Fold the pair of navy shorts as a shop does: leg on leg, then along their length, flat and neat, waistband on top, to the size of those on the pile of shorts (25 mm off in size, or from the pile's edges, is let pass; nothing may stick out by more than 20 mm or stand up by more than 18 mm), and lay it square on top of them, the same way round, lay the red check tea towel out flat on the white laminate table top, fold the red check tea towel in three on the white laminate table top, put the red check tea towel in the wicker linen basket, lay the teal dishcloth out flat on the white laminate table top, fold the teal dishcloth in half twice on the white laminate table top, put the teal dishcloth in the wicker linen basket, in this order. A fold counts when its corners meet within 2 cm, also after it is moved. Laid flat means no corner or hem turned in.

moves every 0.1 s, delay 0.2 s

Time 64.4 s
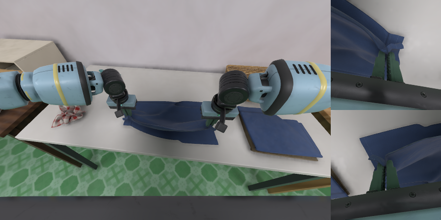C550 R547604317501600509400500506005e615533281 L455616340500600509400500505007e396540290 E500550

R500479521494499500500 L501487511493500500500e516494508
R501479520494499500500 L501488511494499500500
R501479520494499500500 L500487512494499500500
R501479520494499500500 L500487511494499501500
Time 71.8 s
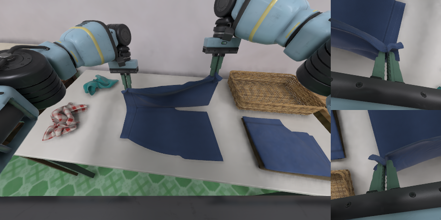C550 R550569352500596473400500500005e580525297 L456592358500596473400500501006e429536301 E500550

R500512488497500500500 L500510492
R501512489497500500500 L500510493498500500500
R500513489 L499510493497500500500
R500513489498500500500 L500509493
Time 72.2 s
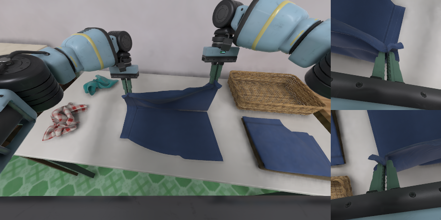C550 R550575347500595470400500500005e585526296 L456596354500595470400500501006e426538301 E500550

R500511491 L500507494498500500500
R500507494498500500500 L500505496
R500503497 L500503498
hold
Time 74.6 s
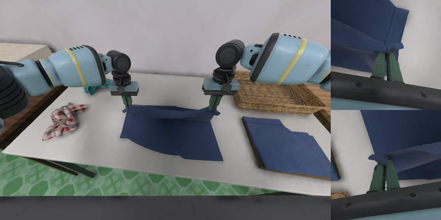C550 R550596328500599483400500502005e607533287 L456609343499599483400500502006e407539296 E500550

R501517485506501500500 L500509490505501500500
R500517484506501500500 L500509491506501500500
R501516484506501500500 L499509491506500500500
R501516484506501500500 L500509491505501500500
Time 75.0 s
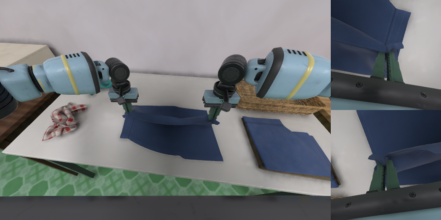C550 R550603321500600492400500504005e612535283 L456612339499600491400500502006e402540294 E500550

R500516484505500500500 L500509491505501500500
R501516484505500499500e506503495 L500509491506501499500e491498495
R501516485506501499500e506503495 L499510490506501499500
R501515485506501500500e507505494 L500509491506501500500
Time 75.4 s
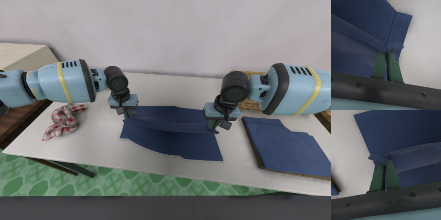C550 R550610314500600500400500505005e617538280 L456616335500600500400500503006e397541291 E500550

R501516484505501500500 L500509491506500500500
R501516485506501500500 L500508491506500500500
R501517484506501499500 L499509490505501500500
R500516485506500499500 L500509491505501500500
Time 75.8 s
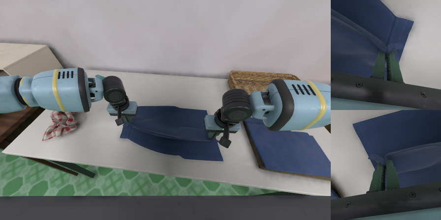C550 R550617307500600509400500506005e620540278 L456620331500600509400500504006e393541289 E500550

R500513487505500500500 L500507493505501500500
R501509491503500500500 L500505495
R501505495 L500503497502500500500
hold
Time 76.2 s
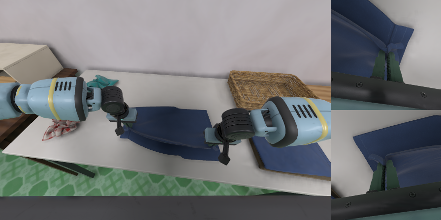C550 R551623301501599517400500507005e621544276 L456623327501599516400500506006e391542288 E500550

hold
hold
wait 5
R500501498502501500500 L500501498501500500500
R500503496503501500500 L500503497502500500500
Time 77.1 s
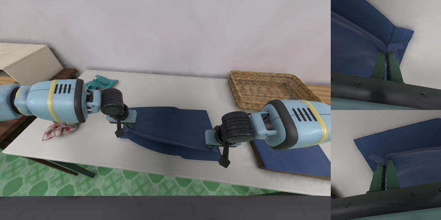C550 R551624300501599517400500507005e621545276 L456624326501598518400500505006e390543287 E500550

R501506493504500499500 L500506495504500500500
R501508491505499499500 L500507493506500500500
R500508490506500500500 L500507492506500500500
R500507490506500500500 L501507492506500499500
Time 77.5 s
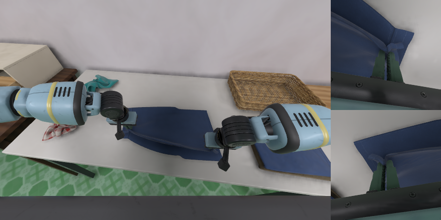C550 R551625299502598521400500507005e622547275 L456625325501598521400500505006e390544287 E500550

R500508490506500499500e499506501 L501507492506500499500
R500508491505500499500 L500507493505500500500
R500506492504500500500 L500506494504500500500
R500504494503500500500 L501504496503500500500
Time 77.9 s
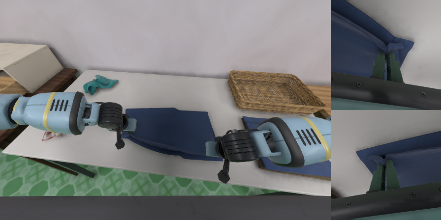C550 R551628295502596529400500507005e622550275 L456628322502595530400500505006e388546285 E500550

R500502497502500500500 L501501498502500500500
hold
hold
hold
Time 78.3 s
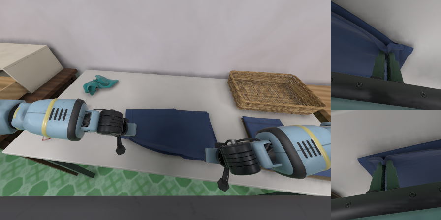C550 R551630292502594534400500507005e622552275 L456630320502594534400500505006e387548285 E500550

R502503500500500500531 L498503500500500500530
R504505500 L496506500e498499499
R505504500 L495505500
R505501500 L495501500
R505500500 L495500500
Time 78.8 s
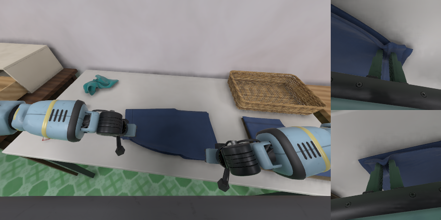C550 R551631292502594534400500507021e622553274 L456631320502594534400500505022e387548284 E500550

R504500500 L495500500
R503500500
R501500500
hold
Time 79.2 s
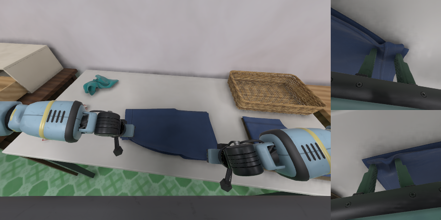C550 R553632292502594534400500507036e624553272 L454632320502594534400500505036e385548283 E500550

hold
R500492500 L500492499
R500483499 L500482498
R500473500499500500500e503483499 L500473498499500500500
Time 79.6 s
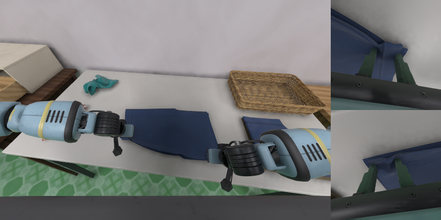C550 R554631292502594534400500507036e624553272 L453631320502594534400500505036e385548283 E500550

R500467503498500500500e503477499 L499469497498500500500
R500465505494499500500 L498470498494499500500
R499467506489498500500 L497474497489498501500
R499467507487498500500 L498474497487498500500e501481500
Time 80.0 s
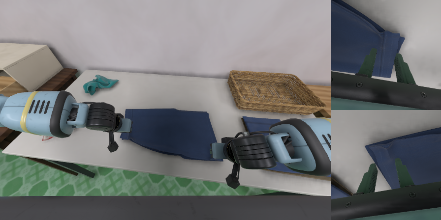C550 R554619293502595532400500507036e626546271 L453619319502595532400500505036e383542282 E500550

R499465509487498500500 L498472497487499500500e502481500
R499463508487498501500 L498471496487499500500e502484500
R499463508487498501500 L498470496487498500500e504485501
R499463508487498500500 L498471497487498501500
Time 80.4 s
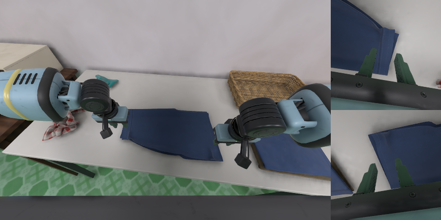C550 R553605296501599514400501504036e626536271 L452608318501599514400500503036e383535281 E500550

R499464508488498500500 L498471498488499501500
R499471506490499500500 L497477497490499500500
R499479504492499500500 L498483498493499500500
R500489502 L499492499
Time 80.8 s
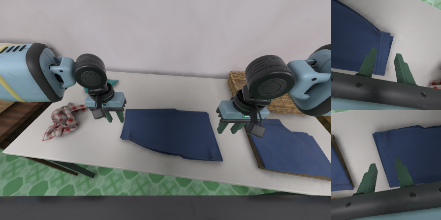C550 R553589300500600497400500501036e624529272 L451596317500600496400500501036e385529282 E500550

L500498500499500500500
R500500500 L500500500
hold
hold
B499501499
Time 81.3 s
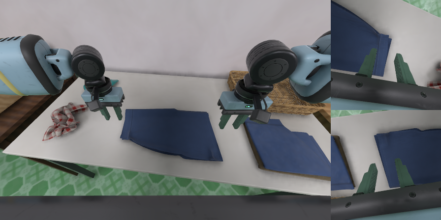C550 R553585301500600491400500500036e622527273 L451593316500600491400500500036e385528282 E500550

B499503497
B499506494
B498509492
B498511490
B497513488
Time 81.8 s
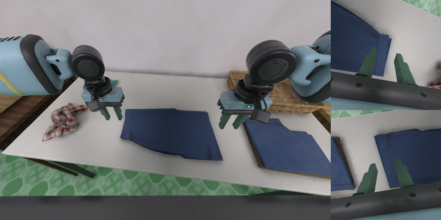C550 R553585301500600491400500500036e622527273 L451592316500600492400500500036e385528282 E500550

B497516486
B496518484
B496520482
B496522480
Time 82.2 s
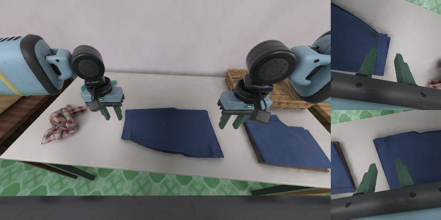C550 R553585301500600491400500500036e622527272 L451593316500600492400500500036e385528283 E500550

B495524478
B495526476
B494528475
B494530473
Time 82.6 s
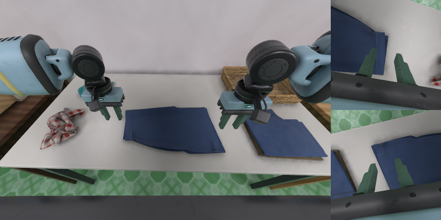C550 R553585301500600491400500500036e622527273 L451593316500600492400500500036e385528282 E500550

B494532472
B494533470
B494534469
B493536468
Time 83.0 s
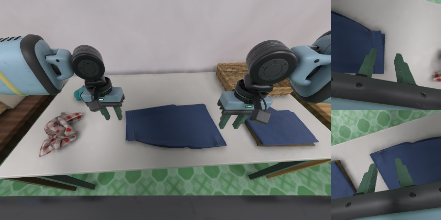C550 R553585301500600492400500500036e621527271 L451593316500600492400500500036e384528283 E500550

B493537467
B493538465
B493539465
B493540464
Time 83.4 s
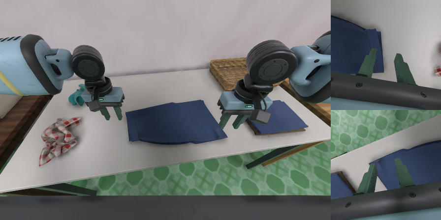C550 R553585301500600491400500500036e622527273 L451593316500600492400500500036e385528282 E500550

B493540464
B492540463
B492540464
B492540463
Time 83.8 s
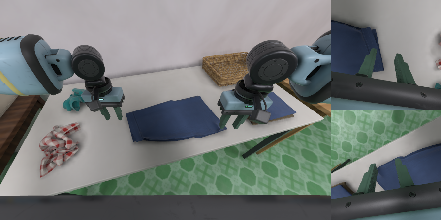C550 R553585301500600492400500500036e621527271 L451593316500600492400500500036e384528283 E500550

B493541463
B493541464
B493540464
B492539464
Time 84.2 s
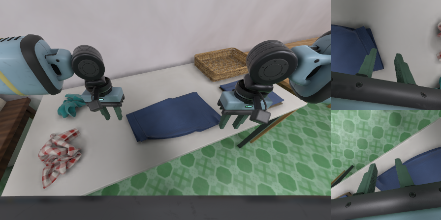C550 R553585301500600492400500500036e622527273 L451592316500600492400500500036e385528282 E500550

B492539465
B493538466
B494537466
B494536467
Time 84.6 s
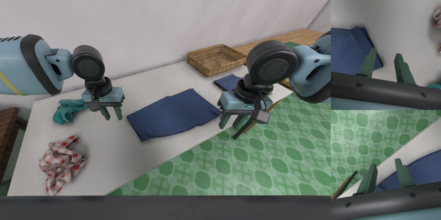C550 R553585301500600492400500500036e622527273 L451593316500600492400500500036e385528282 E500550

B493535469
B493533470
B494531471
B494530473
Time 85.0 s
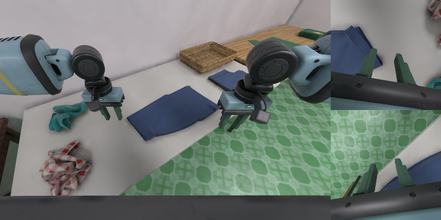C550 R553585301500600491400500500036e622527273 L451593316500600491400500500036e385528282 E500550

B494529475
B495527476
B495525477
B496522479
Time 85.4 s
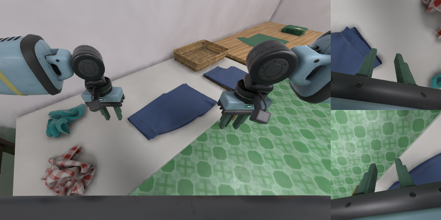C550 R553585301500600491400500500036e622527273 L451593316500600492400500500036e385528282 E500550

B496520481
B496518484
B497516486
B497514488
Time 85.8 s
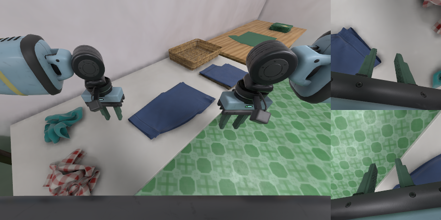C550 R553585301500600491400500500036e622527273 L451593316500600492400500500036e385528282 E500550

B497511489
B498509492
B499507494
B499504496
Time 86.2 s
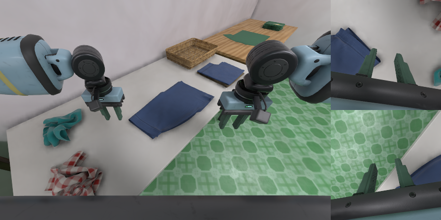C550 R553585301500600491400500500036e623527273 L451593316500600492400500500036e385528282 E500550

hold
hold
hold
hold
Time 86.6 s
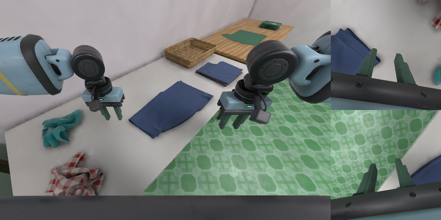C550 R553585301500600491400500500036e623527273 L451593316500600492400500500036e386528282 E500550

hold
hold
hold
hold
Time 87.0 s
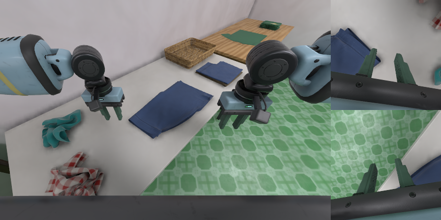C550 R553585301500600491400500500036e622527273 L451593316500600492400500500036e385528282 E500550

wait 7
R492504503503502500510 L501503504502502499510
R483509506506504499500 L501507509505505498500
R473515509509507498500 L501512514508508496500
R466519512511509497500 L502515517511510495500
R463520513512510497500 L503516518512510495500
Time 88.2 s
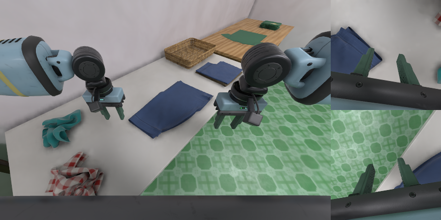C550 R550587302501600496400501503046e620527276 L451594318501600495400502504046e385529282 E500550

R462520514513510498500e461500527 L503516519511510495500
R463520513513510498500 L503516519511511494500e494510496
R463520513513509498500 L503516519512511494500
R463518513513509498500 L503514519512510495500
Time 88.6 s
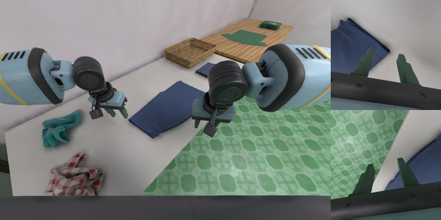C550 R534595307506599512402504518046e606527287 L452600326509599510402507519046e383533281 E500550

R463520512513510498500 L503516518512510495500
R464519512513510498500 L504515518512511494500
R463519512513510498500 L503515518512511494500
R463519512513509498500 L503514518511511495500
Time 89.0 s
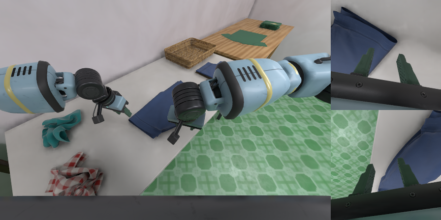C550 R518604313513595529405503532046e585530296 L454607334520595525407510536046e380538279 E500550

R464519512513509498500e447514504 L504514518511511495500
R464518512513510498500e447515500 L504515518512510494500
R465517511512510498500e448517496 L503514517512510494500
R471514509510507498500 L502511513509508496500
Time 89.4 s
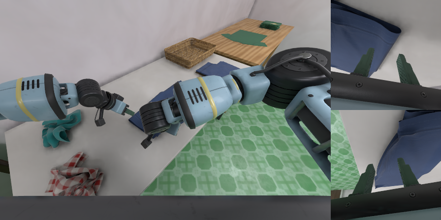C550 R503612319521587544411498546046e562536300 L455614341533587536416510553046e378544278 E500550

R480510506507505499500 L502508510507506497500
R490506503504503500500 L502504505
hold
hold
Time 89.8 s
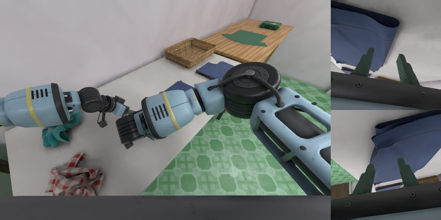C550 R491618323529580553416494555046e544543298 L457618347542580543423507563046e378549277 E500550

L500500500
hold
R500503500501500499500 L500504500501500499500
R500507500502500498500 L500507499502500498500
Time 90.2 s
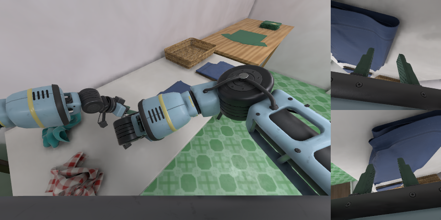C550 R489619323530578554417493556046e543544298 L457619348544579544424507564046e378550277 E500550

R499512499504500497500 L499512499504500497500
R499514499505500496500 L500515498505500496500
R500516499505500496500 L499516498505500496500
R500516500505500497500 L499516499505500497500
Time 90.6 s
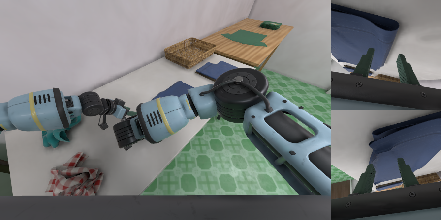C550 R489621323532577556417493556046e540546297 L457621348545577545424507564046e377552276 E500550

R499517500e496520496 L500517499503500498500
R500517500501500499500e500521497 L500517499
R501514500e501516498 L500514500
R500510500e502512498 L500511500
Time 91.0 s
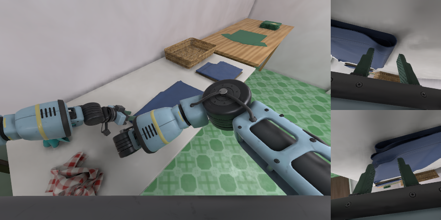C550 R489628323535571561417493555046e537553295 L456628347549571551424506565046e377559273 E500550

R500504500
hold
R500502500
hold
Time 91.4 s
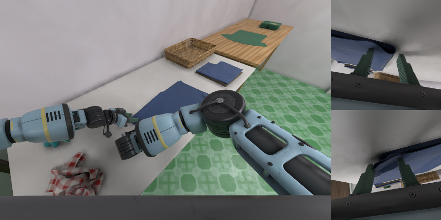C550 R489633323536570562417494555046e537558295 L456633347550570551424506565047e377561274 E500550

hold
R500502500
R500503500
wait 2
R500502500499499500497 L500504500500500501497
